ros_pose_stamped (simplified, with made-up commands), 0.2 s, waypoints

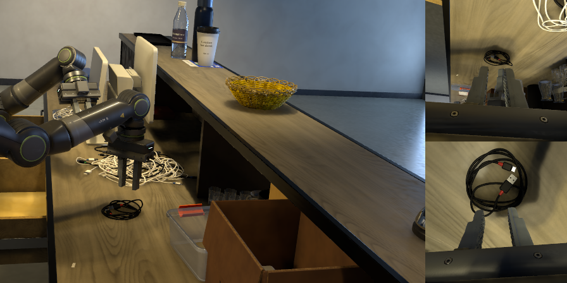R 632 29 73, 0 0 -100, -76 65 0, 30. L 534 249 173, 17 -62 -77, 97 26 0, 20. Camera 406 -1380 600, 29 92 -27, 96 -27 9
right_pose: {position: {x: 0.6316, y: 0.0294, z: 0.0730}, orientation: {x: 0.418, y: -0.908, z: 0.002, w: 0.002}}
right_gripper: {position: 0.0302}
left_pose: {position: {x: 0.5340, y: 0.2493, z: 0.1732}, orientation: {x: 0.573, y: 0.745, z: -0.208, w: 0.272}}
left_gripper: {position: 0.0202}

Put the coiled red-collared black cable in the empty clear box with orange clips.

right_pose: {position: {x: 0.6364, y: 0.0308, z: 0.0740}, orientation: {x: 0.192, y: -0.981, z: 0.002, w: 0.000}}
left_pose: {position: {x: 0.5339, y: 0.2494, z: 0.1732}, orientation: {x: 0.573, y: 0.745, z: -0.208, w: 0.272}}
